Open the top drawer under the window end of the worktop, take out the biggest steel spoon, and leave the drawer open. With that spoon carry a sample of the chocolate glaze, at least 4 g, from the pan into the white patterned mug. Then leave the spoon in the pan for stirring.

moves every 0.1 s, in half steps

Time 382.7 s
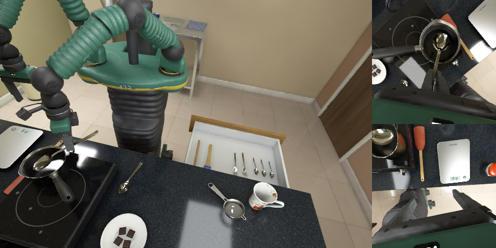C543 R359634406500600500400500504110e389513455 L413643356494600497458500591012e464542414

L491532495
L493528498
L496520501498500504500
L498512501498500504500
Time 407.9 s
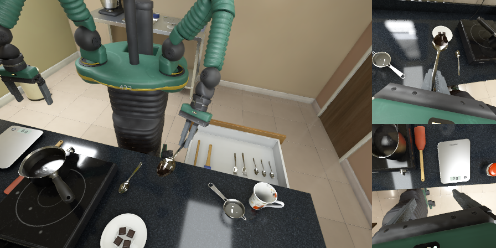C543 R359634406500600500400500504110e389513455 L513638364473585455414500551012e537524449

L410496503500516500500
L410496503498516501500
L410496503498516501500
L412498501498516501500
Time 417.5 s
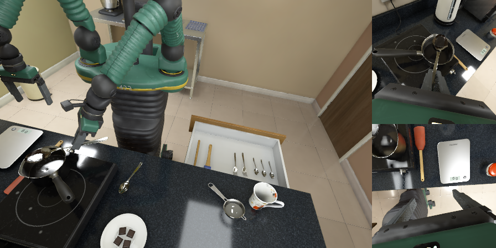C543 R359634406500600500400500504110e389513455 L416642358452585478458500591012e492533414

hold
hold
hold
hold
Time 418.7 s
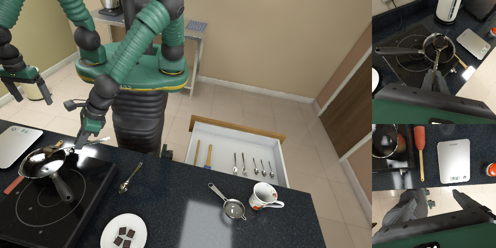C543 R359634406500600500400500504110e389513455 L419642358452585478458500591012e494532414

L559492507498492501500
L579492509501488502500
L590492510501484502500
L594494512500482500500
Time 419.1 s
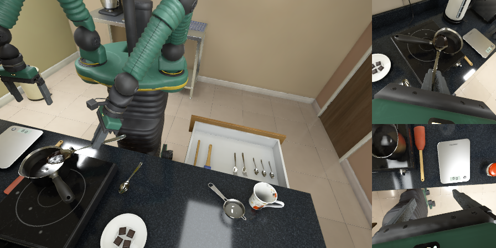C543 R359634406500600500400500504110e389513455 L436640359454585473449500586012e503528419

L591494512500484500500
L591494512500484500500
L592494509500484500500
L590494510500484500500
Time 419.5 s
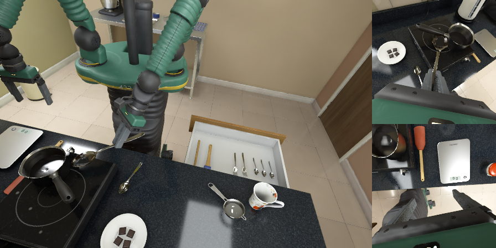C543 R359634406500600500400500504110e389513455 L455640361458585468439500579012e514525426

L590492510500482500500
L590494510500482500500e549496535
L590494510500484500500
L589494509501484502500
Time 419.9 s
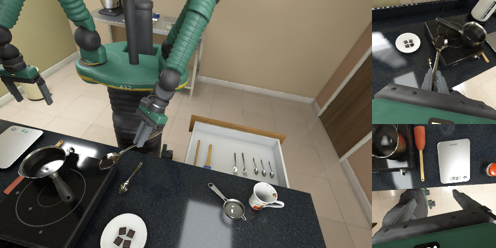C543 R359634406500600500400500504110e389513455 L474639363462585463429500571012e524524434

L587494507500484500500
L586494508500482500500
L586494508500482500500
L586494508500484500500
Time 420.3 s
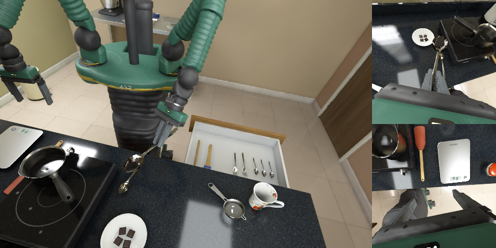C543 R359634406500600500400500504110e389513455 L490638363467585459422499562012e531523442

L586496505500484500500
L586496505500482500500
L585496507500482500500
L583498505500484500500
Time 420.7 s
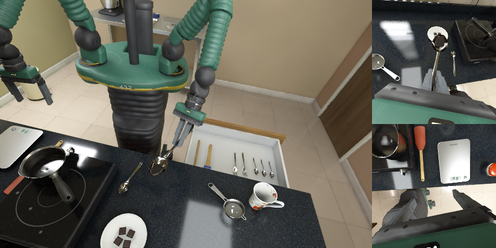C543 R359634406500600500400500504110e389513455 L511638364472585455414499551012e536524449

L583498505499484498500
L585498504499482498500e525510521
L585500504500482500500
L584500502500484500500
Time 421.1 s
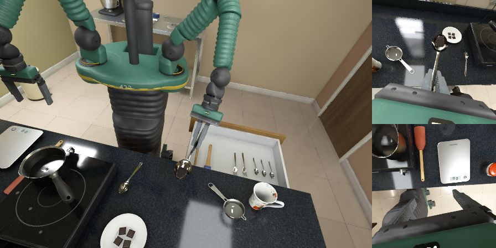C543 R359634406500600500400500504110e389513455 L529639365478585452408499540012e542526454

L584500502499484498500
L582500504499482498500
L582500504500482500500
L581500502500484500500
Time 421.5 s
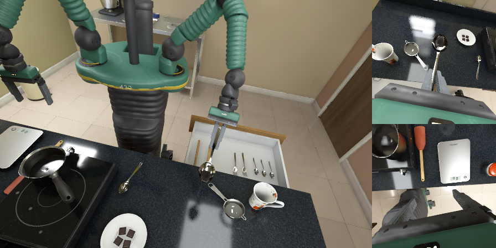C543 R359634406500600500400500504110e389513455 L547639365484585450404499529012e545528456

L582502501499484498500
L582502501499484498500
L582500501499482498500
L581500499499482498500e521520501
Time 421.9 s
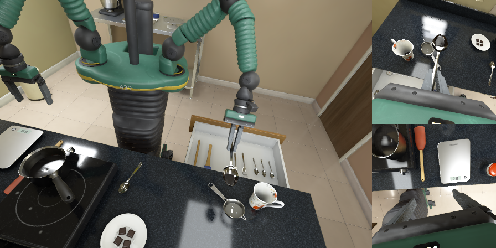C543 R359634406500600500400500504110e389513455 L565641364491585448401499517012e549532456

L580500498500484500500
L578500499500484500500
L571500500499484498500
L553500499499488498500
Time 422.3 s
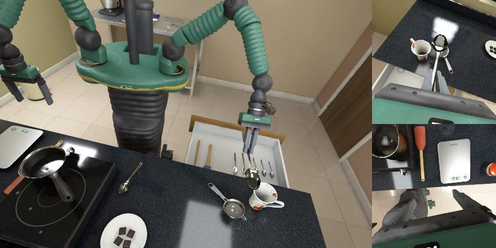C543 R359634406500600500400500504110e389513455 L581642363496585447400499505012e553536455

L531498501499494498500
L514496502
hold
hold
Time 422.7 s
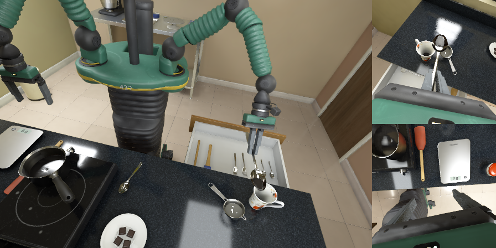C543 R359634406500600500400500504110e389513455 L584642363498585447400500504012e554537454

L497494502
hold
hold
L494496502
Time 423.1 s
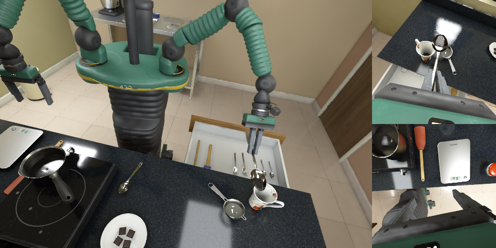C543 R359634406500600500400500504110e389513455 L584642363498585447400500504012e554537454

L494494502
L494494502
hold
hold
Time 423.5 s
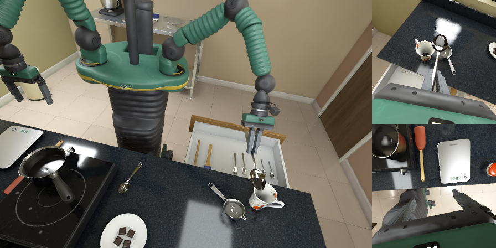C543 R359634406500600500400500504110e389513455 L583642363498585447400500504012e554537454

hold
L502496503
L507496502
L516500500
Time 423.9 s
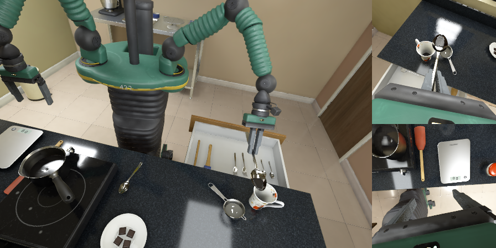C543 R359634406500600500400500504110e389513455 L585642363497585447400499504012e554537454

L523506500499498498500
L531512501
L536516500
L537520501
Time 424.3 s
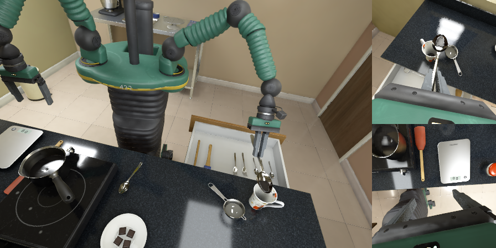C543 R359634406500600500400500504110e389513455 L592646363498585447400500503012e558542453

L536518500499498498500
L528510500500500490500
L520504502502502480500
L512496503504504473500
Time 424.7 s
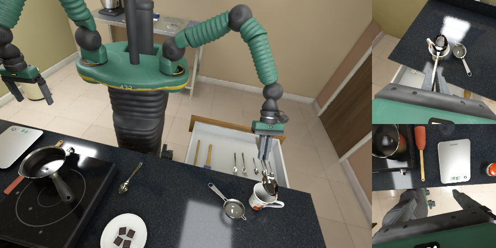C543 R359634406500600500400500504110e389513455 L598649362505585448400509504012e559544451

L504492502506504469500
L501490502507504467500
L501490502508506465500
L501490502508506465500
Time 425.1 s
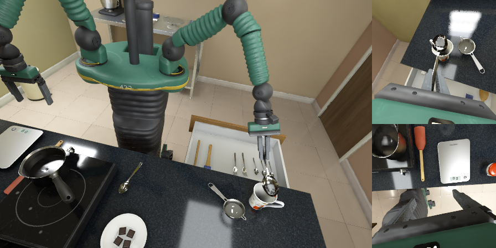C543 R359634406500600500400500504110e389513455 L599648362524584452406532509012e551538444

L501490502507506467500
L501492502507506467500
L501492502508506465500
L501490502507506464500
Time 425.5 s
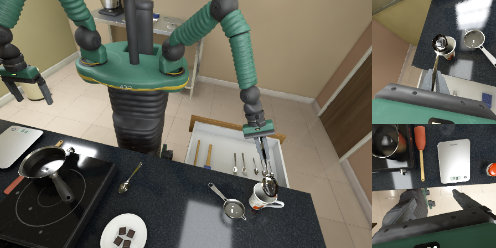C543 R359634406500600500400500504110e389513455 L600647362542578454417554516012e538533432

L500490503505506465500e421502427
L500490503505506465500e424510430
L498488501505508465500e428518435
L498490501507508464500e434524440
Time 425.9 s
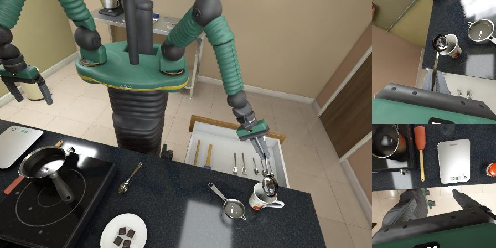C543 R359634406500600500400500504110e389513455 L600646362556569454432570521012e523535418

L498490501507510464500e442530446
L498490504505510465500e446534451
L497490502504512463500e451538455
L497490502504512463500
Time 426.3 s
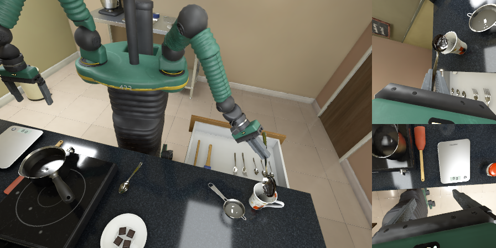C543 R359634406500600500400500504110e389513455 L599644362570552451457585530012e512541408

L497490502504512463500
L496490501505512465500
L496490501505510465500
L496490501504510463500
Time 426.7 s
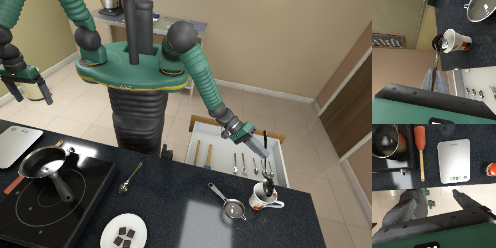C543 R359634406500600500400500504110e389513455 L599642361577535446483592536012e505551401

L494488502504512463500e468564467
L493490501505512465500
L493490501503510469500
L494492502501508476500
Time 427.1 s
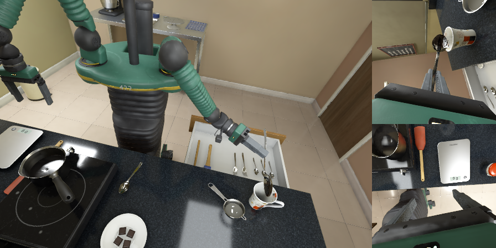C543 R359634406500600500400500504110e389513455 L598641361578518441508592539012e499563395

L497494502502506483500
hold
L498496501
hold
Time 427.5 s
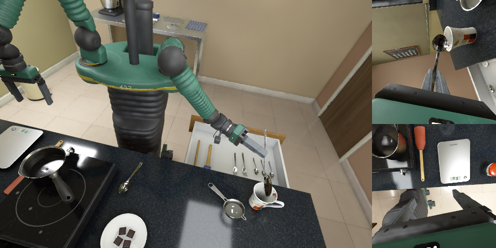C543 R359634406500600500400500504110e389513455 L597641361578515440514591540012e499567393

hold
hold
hold
hold
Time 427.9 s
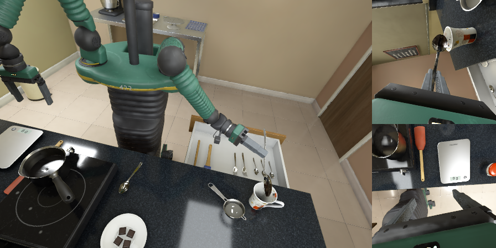C543 R359634406500600500400500504110e389513455 L597641361578515440514591540012e499567393

hold
hold
hold
hold
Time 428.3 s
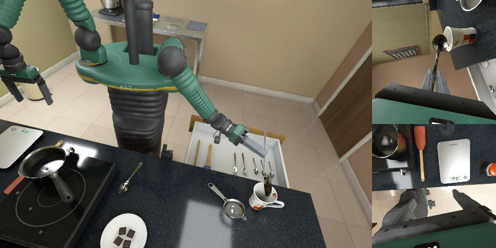C543 R359634406500600500400500504110e389513455 L597641361578515440514591540012e499567393

hold
hold
L502498503
hold
